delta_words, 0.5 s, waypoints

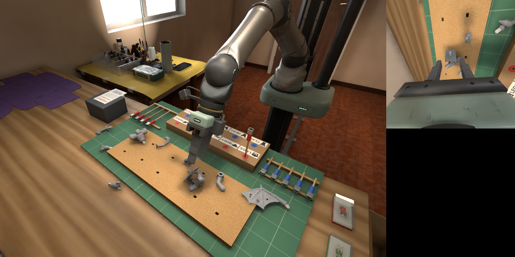R 12 387 381, -24 91 -34, 50 42 76, 44. Base. Camera 491, 0 61 79, 100 0 0

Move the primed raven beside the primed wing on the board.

R right 1 up 1 away 5 tipnear 1 cw 1 tipright 1 close 6 B500500500
